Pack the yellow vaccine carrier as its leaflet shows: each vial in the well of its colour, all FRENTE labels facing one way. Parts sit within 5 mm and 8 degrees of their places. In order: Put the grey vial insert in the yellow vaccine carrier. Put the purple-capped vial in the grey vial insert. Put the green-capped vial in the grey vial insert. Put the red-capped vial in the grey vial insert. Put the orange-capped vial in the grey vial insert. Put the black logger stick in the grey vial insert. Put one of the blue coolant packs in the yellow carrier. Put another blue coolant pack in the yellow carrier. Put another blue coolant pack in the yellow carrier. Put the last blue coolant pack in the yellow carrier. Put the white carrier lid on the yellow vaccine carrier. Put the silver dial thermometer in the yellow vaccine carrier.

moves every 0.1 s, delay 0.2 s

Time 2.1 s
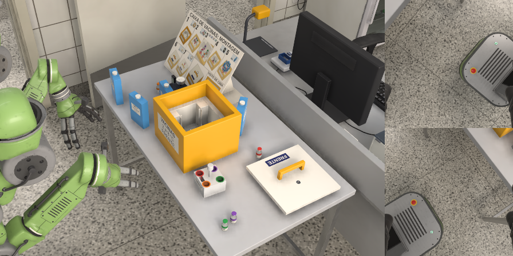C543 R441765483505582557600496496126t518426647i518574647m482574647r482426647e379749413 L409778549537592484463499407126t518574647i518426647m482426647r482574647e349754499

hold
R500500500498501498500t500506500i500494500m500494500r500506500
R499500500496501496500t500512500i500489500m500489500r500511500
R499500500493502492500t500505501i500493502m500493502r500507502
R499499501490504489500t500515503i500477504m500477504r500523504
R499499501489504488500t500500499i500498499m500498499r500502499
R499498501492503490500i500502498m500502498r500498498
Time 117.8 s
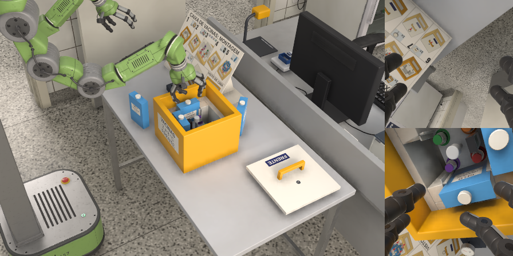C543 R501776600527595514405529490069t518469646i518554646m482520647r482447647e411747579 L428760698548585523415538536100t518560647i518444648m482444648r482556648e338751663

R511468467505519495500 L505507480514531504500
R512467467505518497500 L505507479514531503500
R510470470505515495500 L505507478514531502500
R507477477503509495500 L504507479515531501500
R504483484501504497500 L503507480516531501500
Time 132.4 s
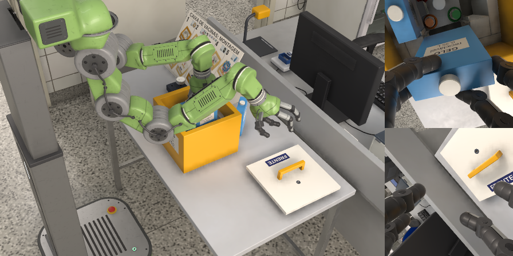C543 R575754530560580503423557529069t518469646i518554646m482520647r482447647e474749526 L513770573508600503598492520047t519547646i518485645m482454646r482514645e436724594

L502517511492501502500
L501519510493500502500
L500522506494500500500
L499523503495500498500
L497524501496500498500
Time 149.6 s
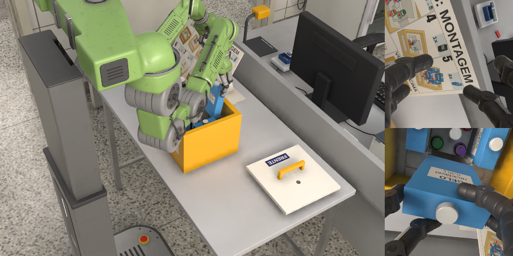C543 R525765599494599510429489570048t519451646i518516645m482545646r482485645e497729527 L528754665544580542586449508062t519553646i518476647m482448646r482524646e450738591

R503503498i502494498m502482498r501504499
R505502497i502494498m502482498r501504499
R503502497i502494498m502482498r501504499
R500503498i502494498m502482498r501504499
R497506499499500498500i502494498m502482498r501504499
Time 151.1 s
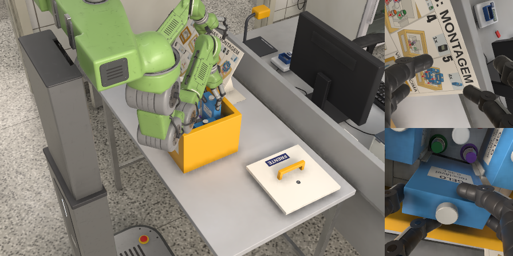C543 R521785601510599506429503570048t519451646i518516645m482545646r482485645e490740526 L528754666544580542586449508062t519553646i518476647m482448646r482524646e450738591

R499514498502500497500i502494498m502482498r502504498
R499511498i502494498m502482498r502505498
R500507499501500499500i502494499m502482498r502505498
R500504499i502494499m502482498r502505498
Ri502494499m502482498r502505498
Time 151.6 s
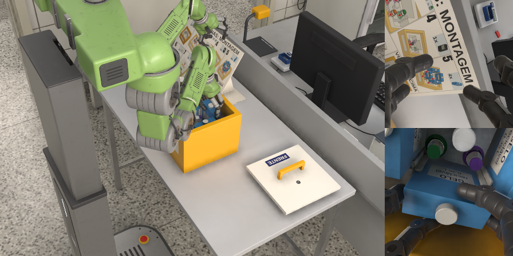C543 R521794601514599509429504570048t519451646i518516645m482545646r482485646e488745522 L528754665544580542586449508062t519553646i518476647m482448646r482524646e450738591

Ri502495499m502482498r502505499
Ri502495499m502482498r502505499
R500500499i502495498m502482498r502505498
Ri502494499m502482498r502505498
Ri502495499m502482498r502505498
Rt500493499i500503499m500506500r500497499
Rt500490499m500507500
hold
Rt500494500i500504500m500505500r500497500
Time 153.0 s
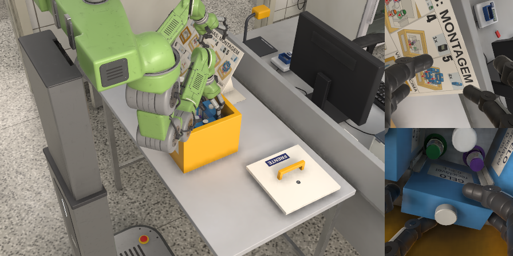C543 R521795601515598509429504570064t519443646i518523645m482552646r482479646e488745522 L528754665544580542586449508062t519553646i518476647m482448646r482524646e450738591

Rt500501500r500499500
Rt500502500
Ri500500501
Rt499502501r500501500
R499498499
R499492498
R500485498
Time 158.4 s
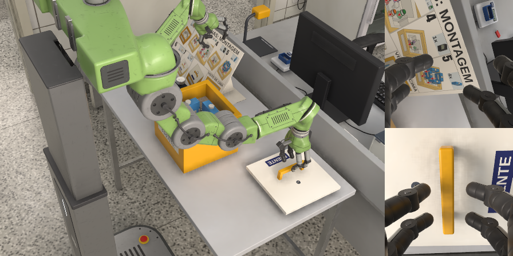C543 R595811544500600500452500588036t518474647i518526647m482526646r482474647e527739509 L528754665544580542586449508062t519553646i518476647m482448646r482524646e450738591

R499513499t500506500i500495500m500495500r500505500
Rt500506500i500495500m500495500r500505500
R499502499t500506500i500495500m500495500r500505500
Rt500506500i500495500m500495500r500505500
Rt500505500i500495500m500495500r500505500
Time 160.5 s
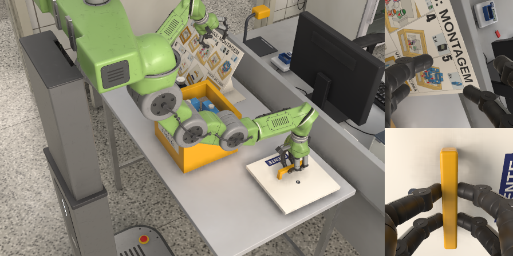C543 R595817544500600500453500588009t518489646i518514646m482514646r482488646e527739509 L528753665544580542586449508062t519553646i518476647m482448646r482524646e450738591

R497456501
R495448503
R491446505e498490503
R488446509e499488506
R485447512499499501500e499487508
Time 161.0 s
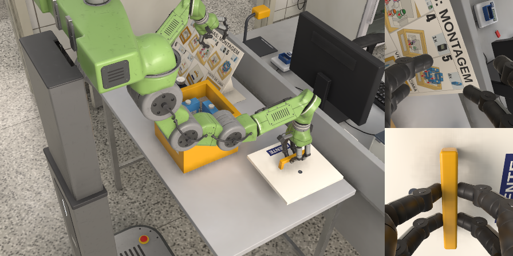C543 R594801544500600500453500588009t518489646i518514646m482514646r482488646e525737508 L528753665544580542586449508062t519553646i518476647m482448646r482524646e450738591

R480451516499492500500
R476456518499483500500
R474462520499474500500
R473469521499469499500
R471475522499467499500
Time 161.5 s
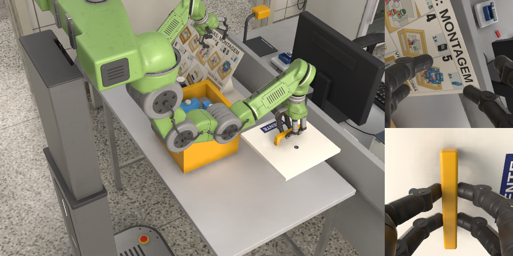C543 R586776551501600500443501582009t518489646i518514646m482514646r482488646e522733511 L528754665544580542586449508062t519553646i518476647m482448646r482524646e450737591

R470478523500467499500
R469480524500468499500
R469481524500468499500
R469481524500470499500
R470481522500474499500
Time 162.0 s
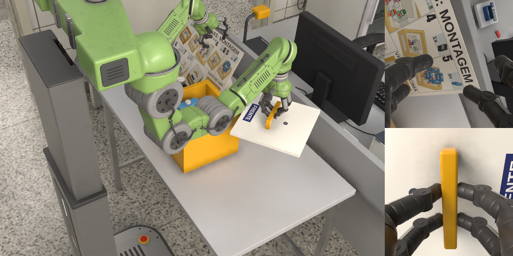C543 R572764563504600500409503540009t518489646i518514646m482514646r482488646e515729516 L528754665544580542586449508062t519553646i518476647m482448646r482524646e450737591

R476485517500484500500
R483489512500492500500
R491494506
hold
hold
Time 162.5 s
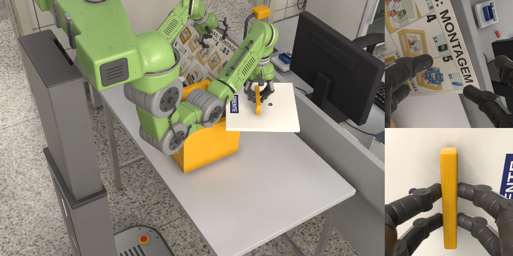C543 R560756573505600502400505504009t518489646i518514646m482514646r482488646e509725520 L528754665544580542586449508062t519553646i518476647m482448646r482524646e450737591

hold
hold
R499498498
Re495481493
Re495480493
R499498498
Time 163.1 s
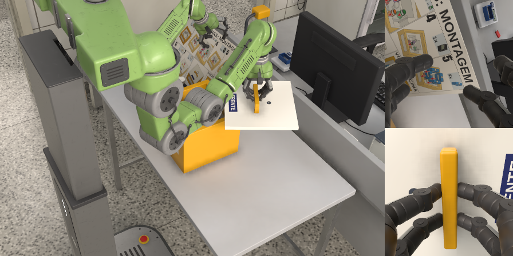C543 R559756574505600502400505504009t518489646i518514646m482514646r482488646e509725520 L528754665544580542586449508062t519553646i518476647m482448646r482524646e450737591

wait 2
B499500500
B493504500
B480512500
B466520500
B456526500
B451529500
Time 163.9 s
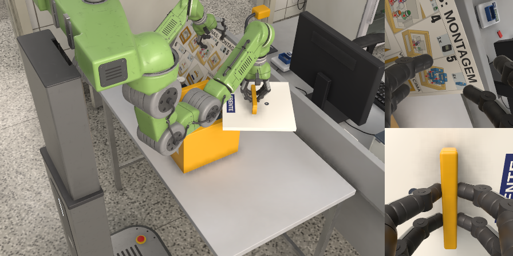C543 R555757574504600502400504504009t518489646i518514646m482514646r482488646e505724520 L525754665543580542586450508062t519553646i518476647m482448646r482524646e446737591

B450530500
B456526500
B467519500
B482511500
hold
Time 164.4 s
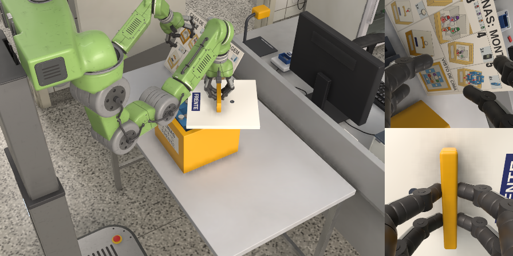C543 R524755574506600502400506504009t518489646i518514646m482514646r482488646e478725520 L493753666544579542585448508062t519553646i518476647m482448646r482524646e419737591

hold
hold
hold
hold
R493496498
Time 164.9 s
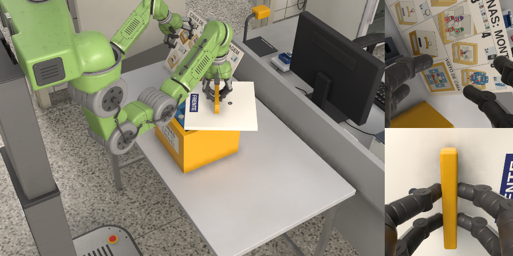C543 R524757574504600502400504504009t518489646i518514646m482514646r482488646e473725520 L494754666543580542586449508062t519553646i518476647m482448646r482524646e414737592

hold
hold
hold
hold
R494498503500498500500
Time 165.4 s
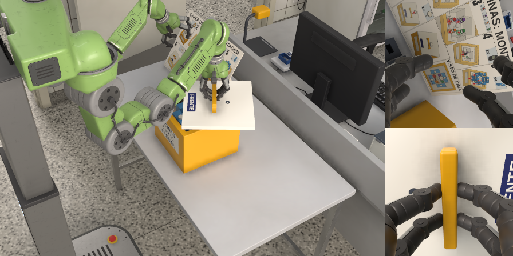C543 R522756574505600502400505504009t518489646i518514646m482514646r482488646e472725520 L491753666544579542585449508062t519553646i518476647m482448646r482524646e414737591

R486497507500495499500
R479496513501488499500e492497504 Le501501501
R475497518501480499500e490496506
R472498522501474499500e489495507 Le501500501
R472500523501472499500e489496507 Le501501501
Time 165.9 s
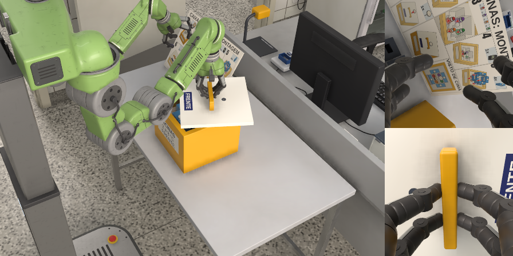C543 R517756578505600503400505492009t518489646i518514646m482514646r482488646e470724521 L492753666544580542586449508062t519553646i518476647m482448646r482524646e414738591

R473506521501475499500e489499505 Le501502501
R477513517501481500500e491506504
R485516510501489500500e495511502 Le501499500
R494514503e498511500
R499508499e500506499
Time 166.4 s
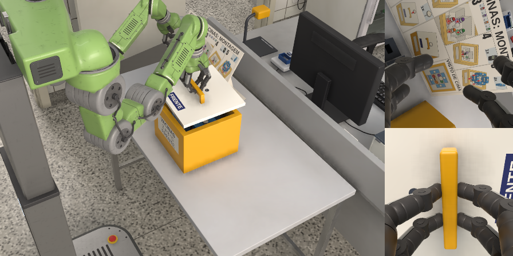C543 R505760590504600506412507453009t518489646i518514646m482514646r482488646e464724524 L492754666544580542586449508062t519553646i518476647m482448646r482524646e414738592

hold
Ri500463477
hold
hold
R499498498
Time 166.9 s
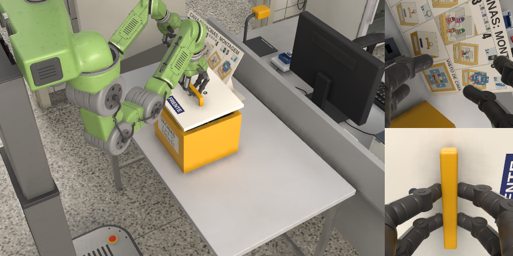C543 R504763590504600506413507452009t518489646i518514646m482514646r482488646e464727524 L492754666544580542586449508062t519553646i518476647m482448646r482524646e414738592

R499498498500499501500
R499500498
R499503498
R499505498
R499504498
R499503496
R498502495
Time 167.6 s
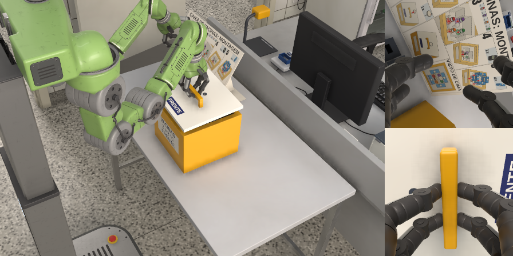C543 R504764590503600506413506451009t518489646i518514646m482514646r482488646e464727524 L492754666544580542586449508062t519553646i518476647m482448646r482524646e414738592

R499503496500500500500
R499505499499500500500
R500508501498500501500
R500509501497500501500
R501509500497500501500
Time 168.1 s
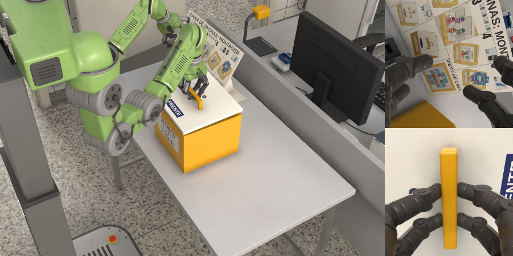C543 R504767589503600505413505451009t518488646i518514646m482513646r482488646e464729523 L492754666544580542586449508062t519553646i518476647m482448646r482524646e414738592

R499508500498500500500i500465478r500534479
R498505499
R499500499
hold
hold
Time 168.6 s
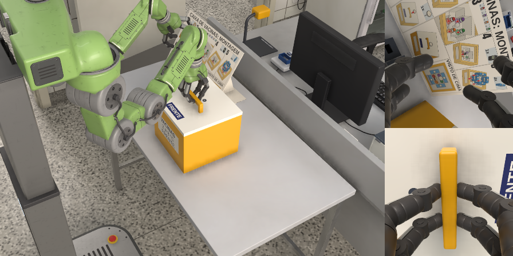C543 R504772590502600501413502451009t518488646i518513646m482513645r482488646e464729525 L492754666544580542586449508062t519553646i518476647m482448646r482524646e414738592

hold
hold
R499499498t500520490i500472486m500473486r500527486 L499506498498498499500t500493500i500491500m500503500r500509500
Rt500507497i500490496m500490496r500510496 L499514498496495499500t500487500m500509500
R499498498t500499500i500501500m500501500r500499500 L499521498492488497500t500484500m500512500r500507500
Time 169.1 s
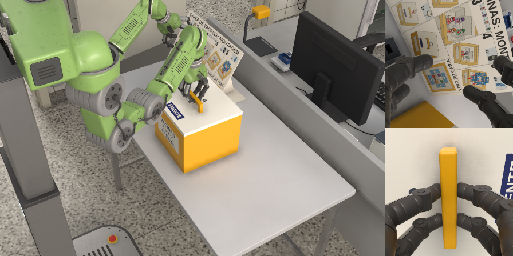C543 R504772590502600501413503451009t518488646i518513646m482513645r482488646e464729525 L492754666544580542586449508061t519553646i518476647m482448646r482525646e414738592

R499497498t500499500r500499500 L500522498488482494500t500487500i500497500m500512500
R499492498t500499500i500501500m500501500r500499500 L500523498486477491500t500495500m500512500
R499484498501500499500t500498500i500501500m500501500r500499500 L499521498486474489500t500496500m500505500
R497475492503500498500t500494500i500505500m500505500r500495500 L499520497487473486500m500505500
R493473484506500497500t500493500i500507500m500507500r500493500 L498520497489473485500t500497499i500505499r500495499
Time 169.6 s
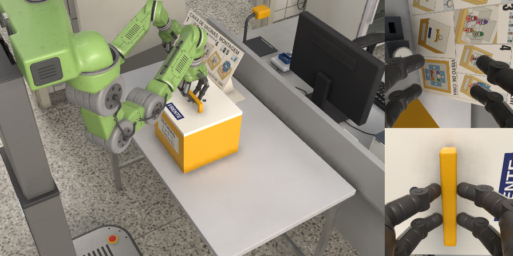C543 R504770590502600502413503451015t518485647i518516646m482516646r482485647e464729525 L492765666540583538573446541052t519535646i518467647m482464646r482533646e414741592

R490482475513500493500i500505500m500505500 L498519497490475486500t500499500i500499500m500502500r500501500
R487494469519500489500 L499518497490476487500i500499500m500501500r500501500
R485503465523500486500 L500517497487477491500
R485506465525500486500 L500517497484477495500
R485508462519500488500 L501516499482477499500
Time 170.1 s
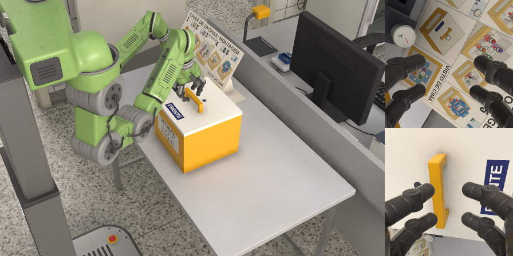C543 R501761583513597519414520453027t518478647i518522646m482522646r482479647e457735512 L491774665542582540537445575049t519533646i518468646m482466646r482532646e411746589

R483509457 L501517500480476502500
R481510454501501497500 L501516501479476505500
R481510454501501498500 L500516501480475506500
R484509461502500497500 L500516500482474507500
R487506470502500498500 L500517499483474509500
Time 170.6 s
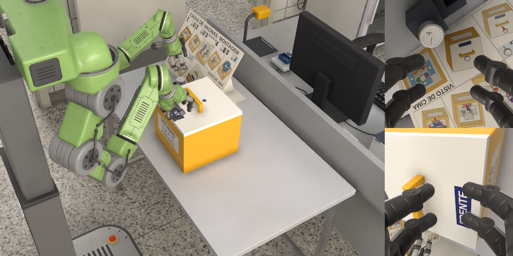C543 R491765561529586542420546462028t518478647i518522646m482522646r482478647e438749481 L492785665526593524495476597050t519533646i518467646m482466647r482533646e419742596

R492503482501500499500 L501520499484476510500
L501525500485479511500
L500526500489484509500
R500500500 L500522500495492505500
R499500499 L499515499
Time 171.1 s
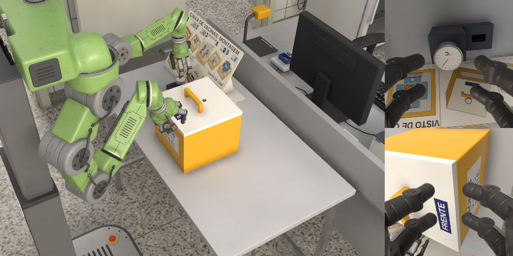C543 R487767551531584544421549463028t518478647i518522646m482522646r482478647e428749467 L491796664503600503457499590050t519533646i518467646m482466647r482533646e432732608

hold
hold
hold
hold
hold
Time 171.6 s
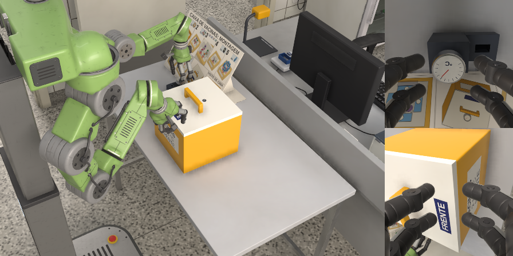C543 R487767551531584544421549463028t518478647i518522646m482522646r482478647e428749467 L491801664500600500453500588050t519533646i518467646m482466647r482533646e435731611

L500500500
R500500501
L499499500
R499500500
hold
